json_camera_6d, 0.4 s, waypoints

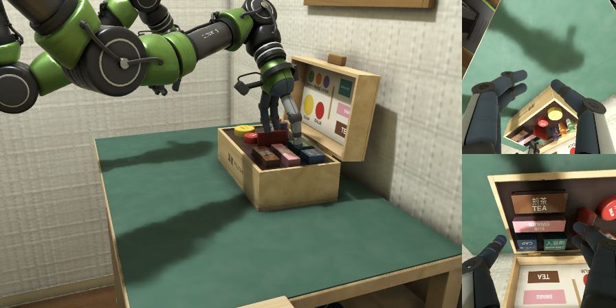R 110 -44 882, 18 91 39, -34 -31 89, 104, tips 0 -61 146, 12 60 147, -12 60 147. L -159 -169 1071, 0 94 34, 58 -28 77, 36, tips 0 27 145, 12 -26 146, -12 -26 146. Base. Camera 397, 0 -94 -34
{"right": {"position": [0.110, -0.044, 0.882], "rotation": [-0.924, 0.288, -0.250, -0.338, -0.312, 0.888], "gripper": 0.104, "thumb": [0.000, -0.061, 0.146], "index": [0.012, 0.060, 0.147], "middle": [-0.012, 0.060, 0.147]}, "left": {"position": [-0.159, -0.169, 1.071], "rotation": [-0.818, -0.195, 0.542, 0.576, -0.281, 0.768], "gripper": 0.036, "thumb": [0.000, 0.027, 0.145], "index": [0.012, -0.026, 0.146], "middle": [-0.012, -0.026, 0.146]}, "base": [0.000, 0.000, 0.000]}

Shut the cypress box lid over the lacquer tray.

{"right": {"position": [0.108, -0.052, 0.879], "rotation": [-0.917, 0.294, -0.271, -0.359, -0.308, 0.881], "gripper": 0.104, "thumb": [0.000, -0.061, 0.146], "index": [0.012, 0.060, 0.147], "middle": [-0.012, 0.059, 0.147]}, "left": {"position": [-0.159, -0.169, 1.071], "rotation": [-0.818, -0.194, 0.542, 0.576, -0.280, 0.768], "gripper": 0.037, "thumb": [0.000, 0.028, 0.145], "index": [0.012, -0.026, 0.146], "middle": [-0.012, -0.026, 0.146]}, "base": [0.000, 0.000, 0.000]}
